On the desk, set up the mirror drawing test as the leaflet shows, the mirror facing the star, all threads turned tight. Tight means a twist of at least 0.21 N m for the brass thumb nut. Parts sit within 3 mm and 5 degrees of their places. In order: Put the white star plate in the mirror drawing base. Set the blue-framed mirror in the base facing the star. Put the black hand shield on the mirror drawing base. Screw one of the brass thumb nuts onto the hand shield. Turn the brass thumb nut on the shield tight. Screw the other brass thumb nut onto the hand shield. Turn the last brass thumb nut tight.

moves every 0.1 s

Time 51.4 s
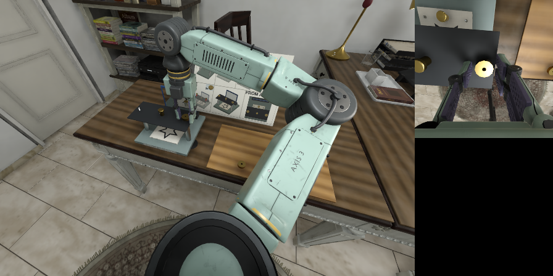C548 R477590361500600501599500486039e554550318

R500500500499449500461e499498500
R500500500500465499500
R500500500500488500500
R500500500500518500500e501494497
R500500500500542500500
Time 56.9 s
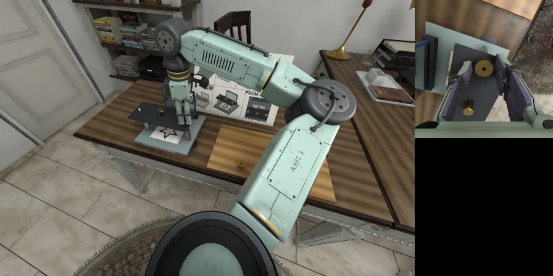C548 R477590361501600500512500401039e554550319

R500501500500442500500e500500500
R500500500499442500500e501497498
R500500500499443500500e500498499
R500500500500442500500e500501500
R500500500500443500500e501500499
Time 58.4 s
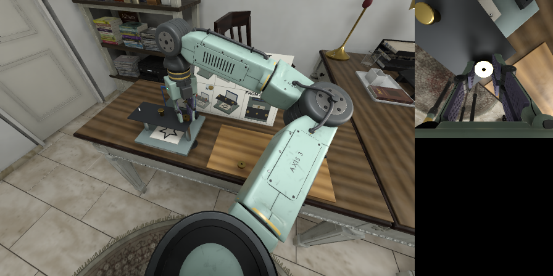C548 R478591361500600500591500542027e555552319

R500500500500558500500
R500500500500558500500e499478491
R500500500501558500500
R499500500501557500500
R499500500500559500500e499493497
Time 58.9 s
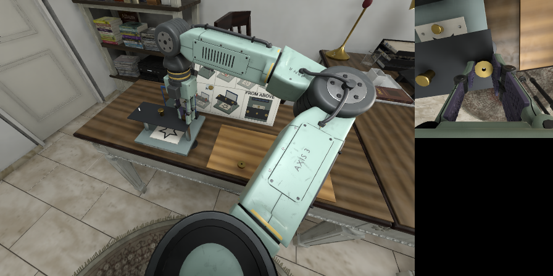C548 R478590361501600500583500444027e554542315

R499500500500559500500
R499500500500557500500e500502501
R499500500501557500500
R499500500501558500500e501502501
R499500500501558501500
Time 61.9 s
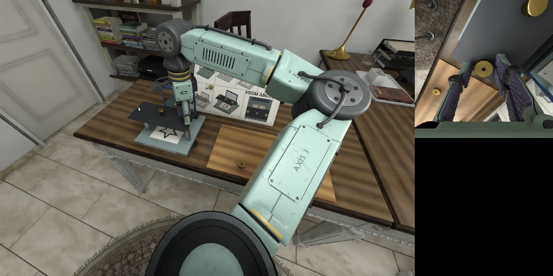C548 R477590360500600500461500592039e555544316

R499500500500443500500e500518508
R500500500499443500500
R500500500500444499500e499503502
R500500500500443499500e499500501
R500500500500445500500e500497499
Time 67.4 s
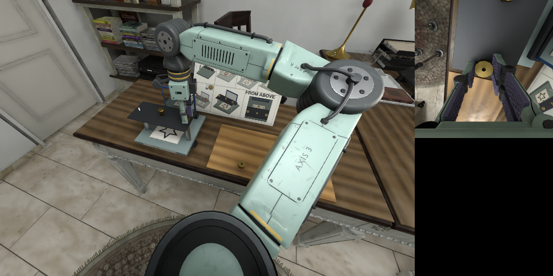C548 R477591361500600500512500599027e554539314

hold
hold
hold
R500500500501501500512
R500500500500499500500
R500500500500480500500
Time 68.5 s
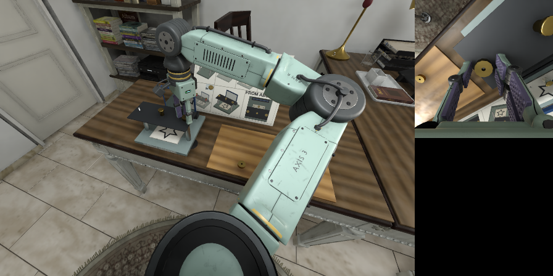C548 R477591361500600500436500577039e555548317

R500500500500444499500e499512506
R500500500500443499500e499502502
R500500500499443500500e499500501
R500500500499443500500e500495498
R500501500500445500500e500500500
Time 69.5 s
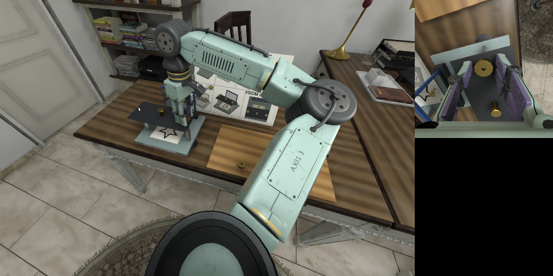C548 R477591360500600500455500411039e554550318

R501500500500444500500e500500500
R499500500500444500500e499499500
R500500500500444499500e499498500
R500500500500444500500e499498500
R500500500499443500500e500501501
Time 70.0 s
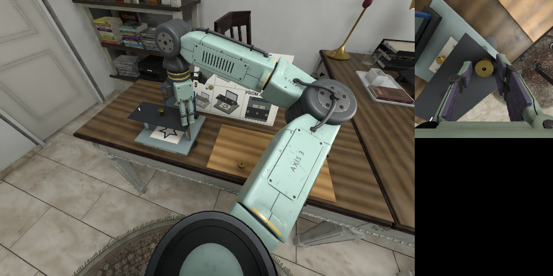C548 R477591361500600500550500414039e554550318

R500500500499445500500e500497499
R500500500500444500500e500501500
R501500500500448500461e500506502
R500500500500465500500e500503501
R500500500500488500500
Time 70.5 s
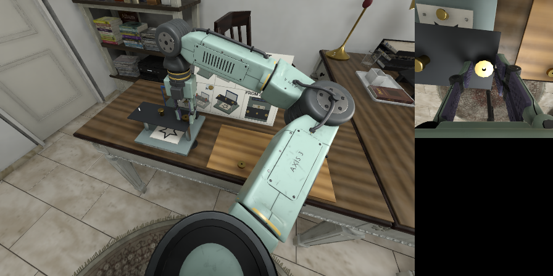C548 R477591361500600500599500483035e554551319

R500500500500518500500e500488495
R499500500500543500500
R499500500501555500500e499479491
R499500500501558500500
R499500500500557500500
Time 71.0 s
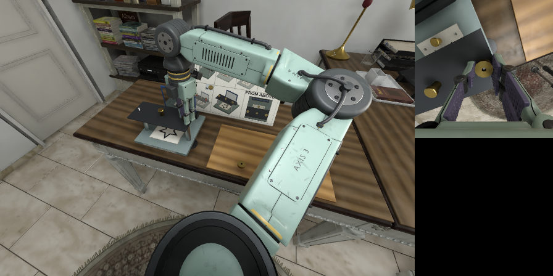C548 R478591361501600500567500426027e554543315

R499500500500558500500e499494498
R499500500501558500500e500499500
R499500500501557501500e501503501
R499500500501558501500e501501500
R499500500501558501500
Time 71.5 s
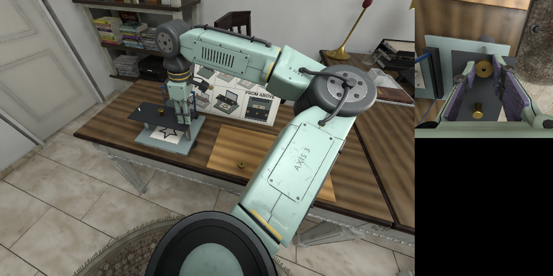C548 R478591360501600500472500404027e554542315

R499500500501558500500e501500499
R499500500501557500500
R499500501501556500500e501503501
R499500501501557500500e501501500
R499500501501558500500e501505502
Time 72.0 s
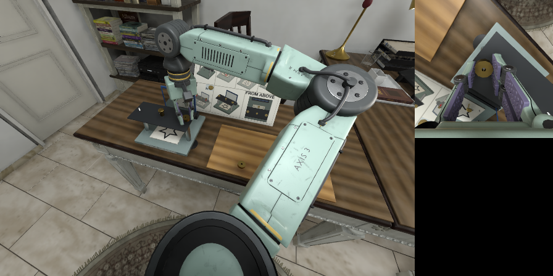C548 R478591360501600500404501472027e554541315

R499499501501556500500
R499499501501546500500e501504501
R500499501501535500500
R500499501501531500500
R500499500501527500500
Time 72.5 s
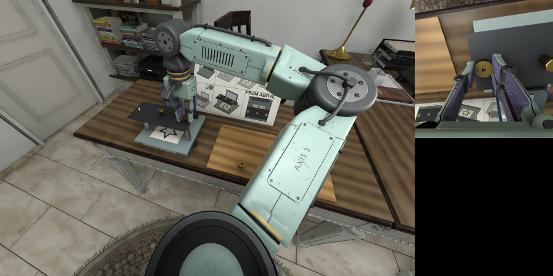C548 R477591360501600500411501546027e554541314

R500499500501518500500
hold
hold
hold
R500499500500501500531
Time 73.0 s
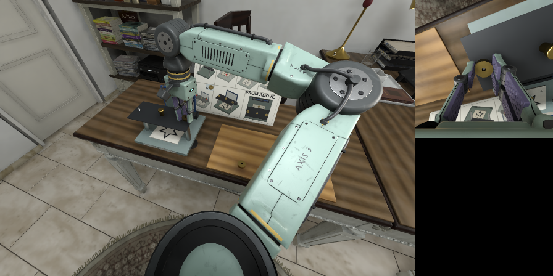C548 R477591360501600500419500559027e554540314

hold
hold
hold
hold
hold
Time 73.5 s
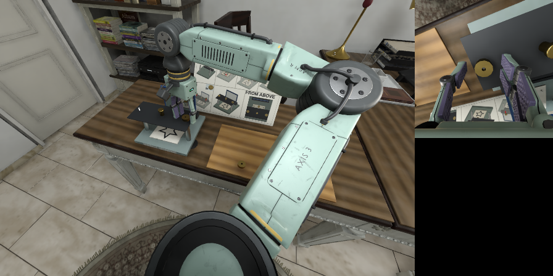C548 R477591360501600500420500560057e554540314

hold
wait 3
R500494500
R501486500500499500500
R506477497500493500500
R513475492500485500500
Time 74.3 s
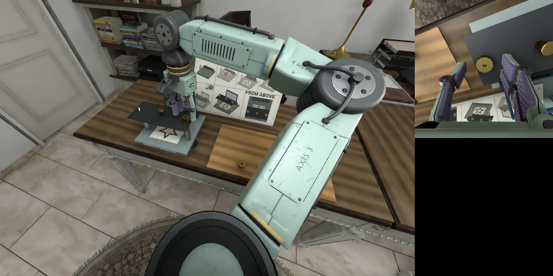C548 R478586360501600500418500557058e554538313

R526484484500477500500
R538498477500471500500
R544510475499468500500e538526472
R544516475499468500500e536519465
R542520475499468500500e533515461
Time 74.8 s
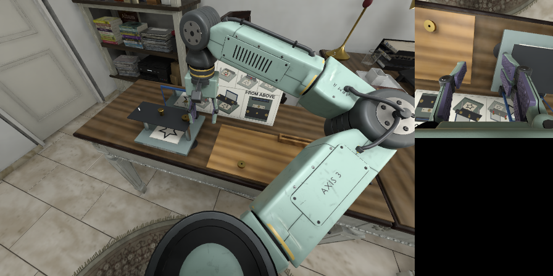C548 R496585350500600501401500512058e569546301

R541522475499468500500e530512457
R540524476499468500500e526512456
R540525477500468499500e522507452
R539526477500469499500e520515455
R538528477499468499500e518518456
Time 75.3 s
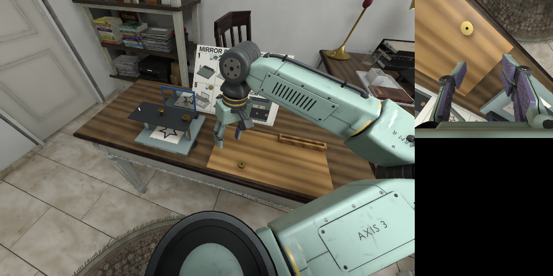C548 R517597338500600501410500457058e583553277

R533528480499471500500e513516460
R526526484499475500500e510516467
R518521489500482500500e507518478
R510515494500489499500e504513489
R505508498500495499500
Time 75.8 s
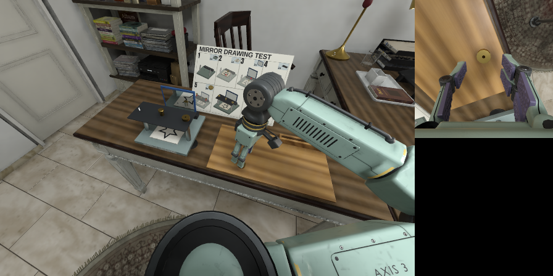C548 R529609330500600500433500426058e588562263

hold
R500500500
hold
R500502500500500500488
R500509500
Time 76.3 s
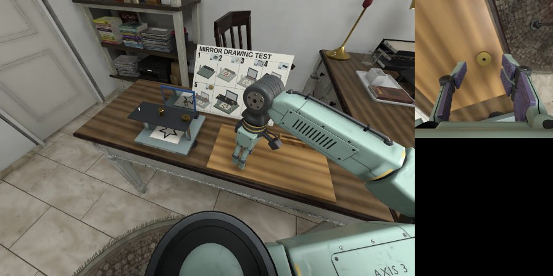C548 R529610330500600500434500425057e588562263

R500517500
R500520500
R500519500
R500516500
R500514500
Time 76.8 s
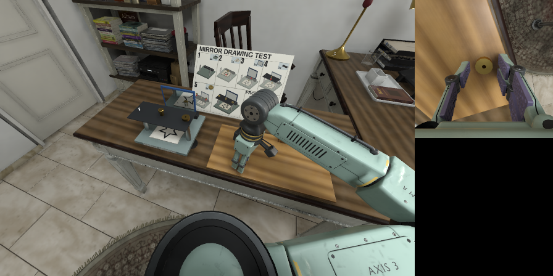C548 R529619330500600500434500425046e588567263

R500509500e500500499
R500503500e500498499
hold
R500499500500500500460
R500500500500500500460
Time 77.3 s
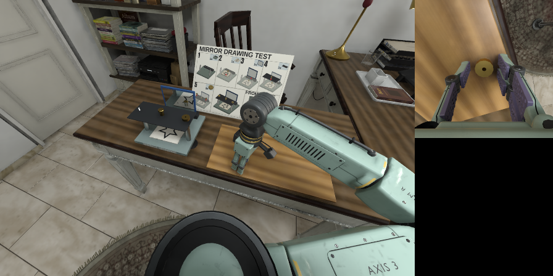C548 R529621330500600500434500425044e588568262

R500500500500500500460
R500500500500500500460
hold
hold
hold
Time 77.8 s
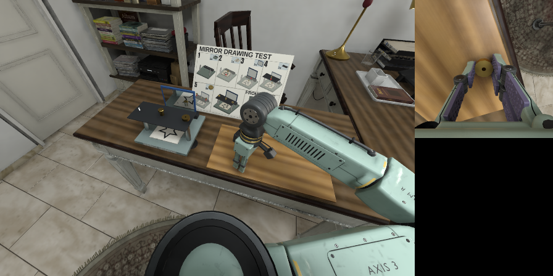C548 R529621330500600500434500425027e588568262

hold
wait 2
R500493500500499500500
R500483500500496500500
R498470501500488500500
R494460503500480500500e495480511
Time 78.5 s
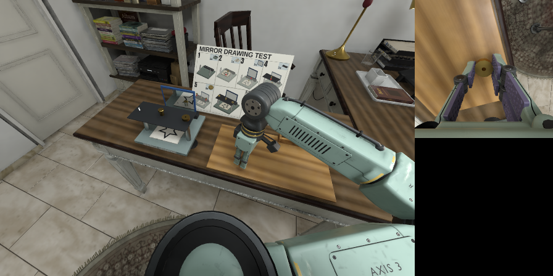C548 R529612331500600500443500418027e588565263

R485454507499472500500e492464516
R476452511499467500500e489462525
R468458515500466500500e486474537
R462464518500466500500e484485546
R456471521500465500500e479488553
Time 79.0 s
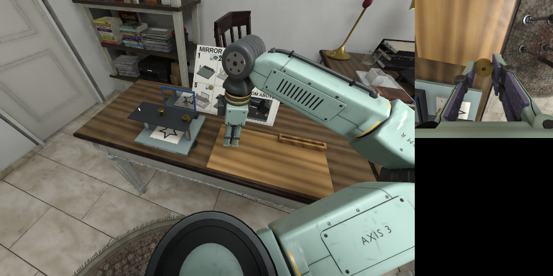C548 R514591337501600500497500400027e582551278

R452476522500465500500e475491555
R450481523500465501500e471493554
R449485523500465501500e467495553
R450489523500466500500e465497549
R449491524501466500500e462499547
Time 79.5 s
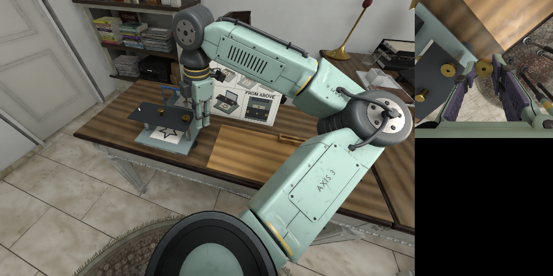C548 R488582349501600499556499417027e566548306

R448494524501466501500e459492539
R448495524501465501500e458487533
R449497524501466501500e457492531
R448498524501466501500e453500533
R447500525501465500500e450505532
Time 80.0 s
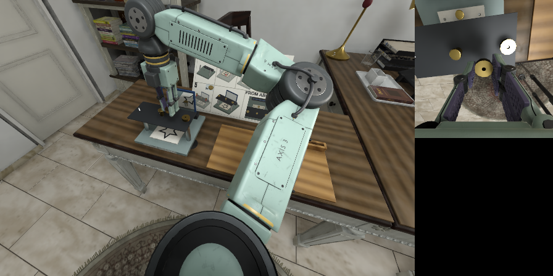C548 R464580360500600499591499458027e543544324

R447500525501465500500e449506528
R448502524501465501500e448508525
R449503524501466501500e449507520
R452506523501468501500e451506516
R459507520501473500500e457506511
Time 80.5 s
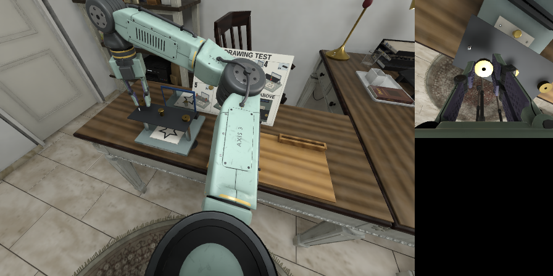C548 R438581371500600499598500518027e516548336

R472511514501481500500e471507507
R485512508501489501500
R496509504501496501500
hold
hold
hold
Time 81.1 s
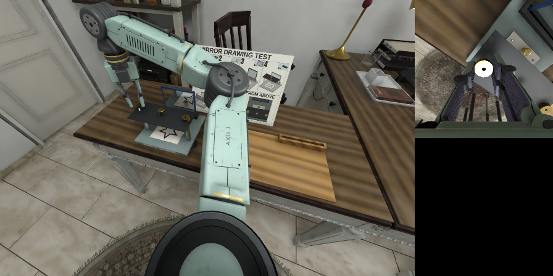C548 R430586375500600500593500537027e508550338

R500503501
R500506501
R500509501
R501509500
R501508500
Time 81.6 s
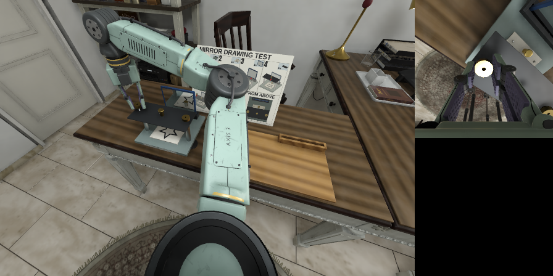C548 R430588375500600500593500537027e509552339

R500508501
R500505501
hold
R500502501500500500500
hold
R500502501500503500500
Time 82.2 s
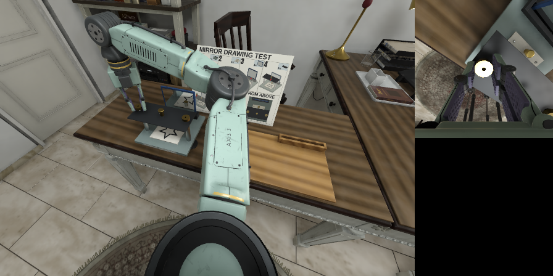C548 R430590375500600500593500537027e509553339

R500502501500522500500e500496499
R500502501500542500500
R500502501500554500500e501493498
R501502501500556500500
R501502501500557500500e502491497
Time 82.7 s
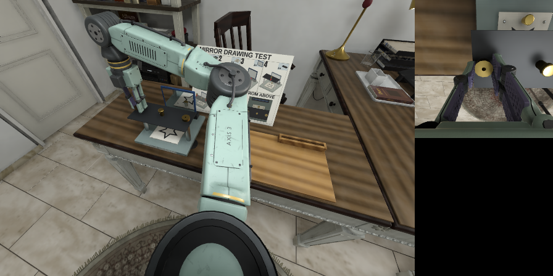C548 R430590375500600500592500462027e509551338

R501502501500557500500
R500502501500557500500e501490497
R501502501500556500500
R501502501500556500500e500490497
R501502501500557500500
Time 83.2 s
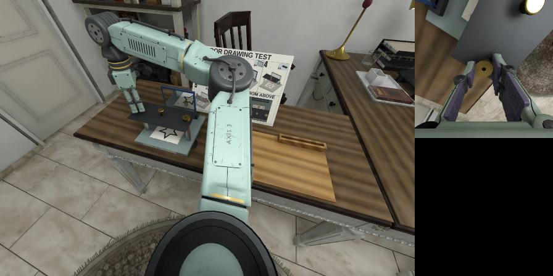C548 R430590375500600500518500402027e510546337

R501502501500556500500e500490496
R501502501500556500500
R501502501500556500500e499488496
R501502501499557500500e499495499
R501502501499558500500
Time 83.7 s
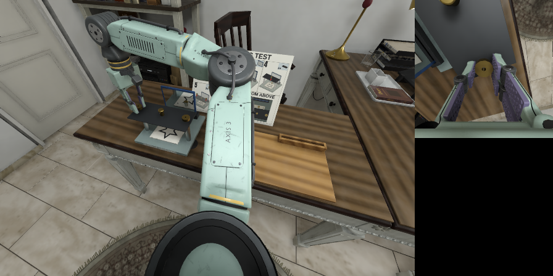C548 R430590376499600500428499431027e510541335

R501502501500557500500
R501502501500556500500e500502501
R501502501500558500500
R501502501499556500500
R500502501499556500500e500501501
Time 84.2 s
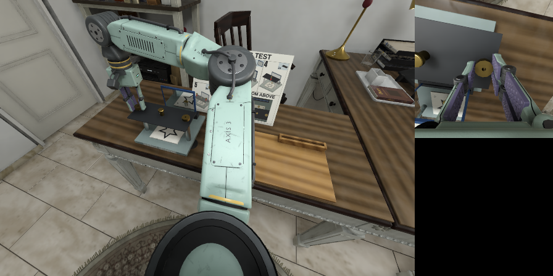C548 R430590376499600500402499521027e510541335

R500502501500556499500e499504502
R500502501500557499500
R500502501500557500500
R501502501500556500500e501501500
R500502501500556500500
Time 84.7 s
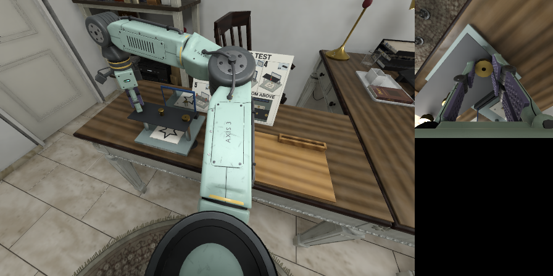C548 R430590376499600500464500593027e510541335

R500502501500553500500
R500502501500534500500
R500502501500514500500
hold
hold
R500502501500501500512
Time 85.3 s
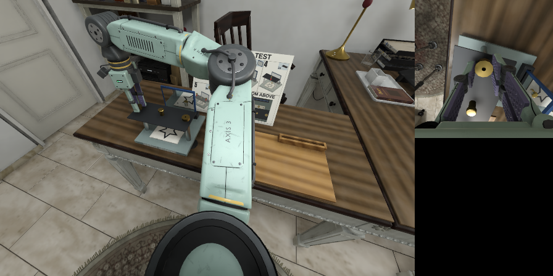C548 R430590375499600500504500600027e510540334

R500502501500499500500
R500502501500480500500e500502501
R500502501500459500500
R500502501500446500500e501510504
R500502501500443500500
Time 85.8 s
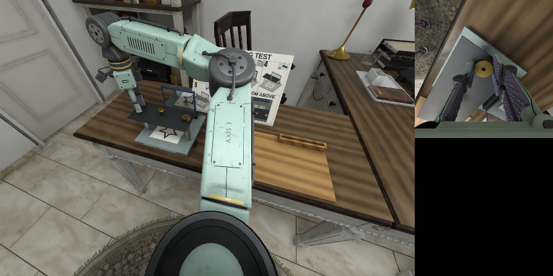C548 R430591376499600500459500591032e510543335

R500500500500443500500
R500499500500443500500e499510504
R500500500500444500500
R500500500500444500500e500507502
R500501500500444500500
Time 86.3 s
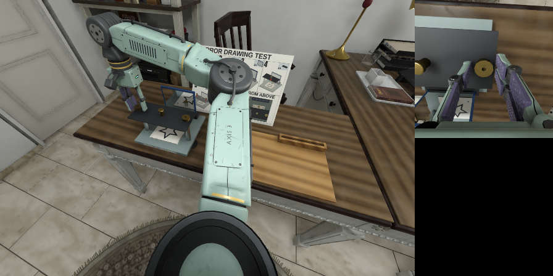C548 R430591376499600499401500516039e510548337

R500500500500444500500e499507502
R500500500501444500500
R500500500501445500500
R500500500500445500500e499507502
R500500500500444500500
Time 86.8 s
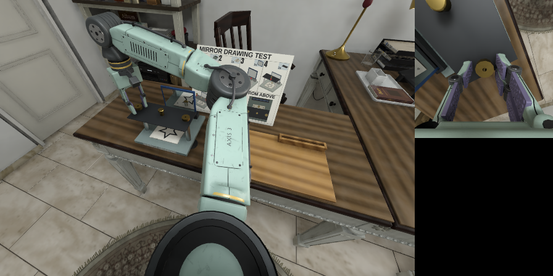C548 R430590376499600500433499426039e509552338

R500500500500445500500e499501501
R500500500500444500500e501493498
R500499500500443500500
R500499499500444500500e500502500
R499500500500444500500
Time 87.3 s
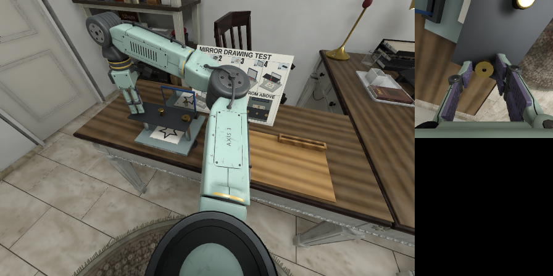C548 R430590376500600499525499403039e509552339

R500500500501445500500e499497500
R500501500500445500500e501493498
R500500500500443500500
R500500500500444500500e500504501
R500500500500444501500
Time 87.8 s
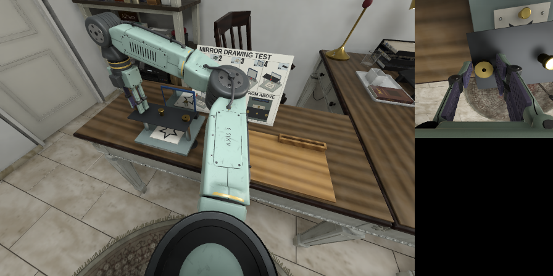C548 R430590376500600500591500458039e509553339

R500500500500444500500e501498499
R500500500500444500500e500492498
R500499500501445500500
R500500500500447501461e501503501
R500501500500464500500
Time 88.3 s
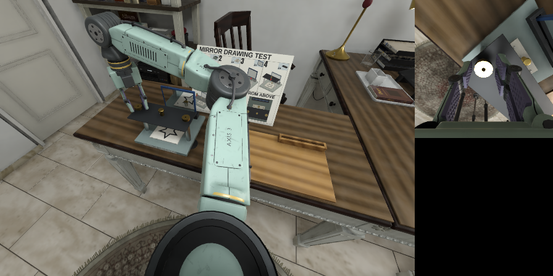C548 R430590375500600500580500560039e509552339

R501500501500488500500
R500500500500518500500
R501500501500543500500e501494498
R501500501500555500500
R501500501500557500500e502491497
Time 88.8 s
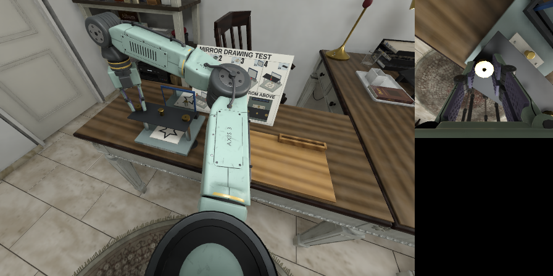C548 R430590375499600500595501530027e509551338

R501500501500558500500
R501500501500558499500e500490497
R501500501500558499500
R501500501500559500500e499489497
R501500501500557500500
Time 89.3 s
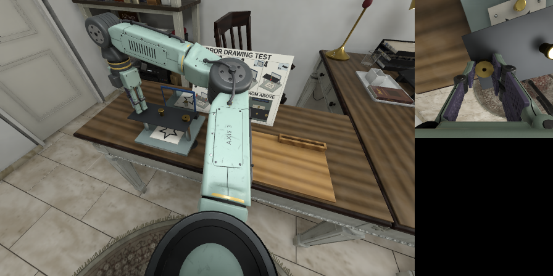C548 R430591375500600500576500435027e510547337

R501500501500557500500e500488496
R501500501500558500500
R501500500500557500500e499488496
R501500500499557500500
R501500500499557500500e500498499
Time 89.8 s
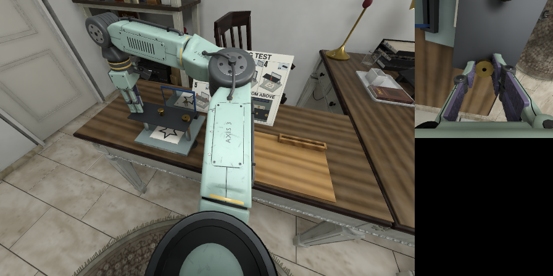C548 R430591376499600500486500401027e510542335

R500500500499556500500
R500500500500556500500
R500500500500557500500e499501501
R500500500500557500500
R500500501500557500500
